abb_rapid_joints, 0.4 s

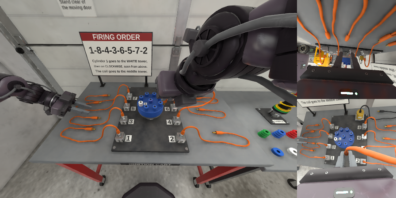R joints 152 39 -91 132 -76 28 5, 366 -57 235, 52 17 -83, 16 -98 -11, 13. L joints 110 82 -108 95 -67 55 30, 460 306 64, 7 -83 -56, 100 9 0, 24. Torso joints 557. Base. Head 0 43. Camera 136 1 443, 73 0 -68, 0 -100 0
T_ROB_R: MoveAbsJ [151.7,38.7,-90.6,132.2,-76.3,27.8,5.0], vmax, fine, tool0;
T_ROB_R: g_MoveTo 12.9;
T_ROB_L: MoveAbsJ [110.1,82.2,-108.2,94.7,-66.5,54.9,30.4], vmax, fine, tool0;
T_ROB_L: g_MoveTo 23.7;
Set_torso [556.7];
Set_base [0.0,0.0,0.0];
Set_head [0.0,43.1];

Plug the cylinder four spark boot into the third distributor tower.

T_ROB_R: MoveAbsJ [147.8,22.0,-102.7,123.9,-68.9,15.3,5.5], vmax, fine, tool0;
T_ROB_R: g_MoveTo 0.4;
T_ROB_L: MoveAbsJ [110.0,82.2,-108.2,94.8,-66.2,54.8,30.6], vmax, fine, tool0;
Set_torso [558.0];
Set_base [-0.1,0.1,0.0];
Set_head [-0.1,43.1];
